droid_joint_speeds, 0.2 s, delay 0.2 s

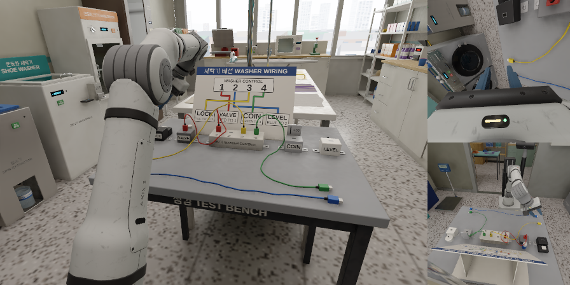R joints 3 28 62 40 93 10, 648 110 184, -2 65 -76, -22 -75 -63, 36. Torso joints 215. Camera -117 -192 373, 91 13 -40, 12 -99 -3

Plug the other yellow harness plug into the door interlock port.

[-0.08, -0.19, 0.33, 0.09, -0.23, 0.65, 0.67, 0.000]
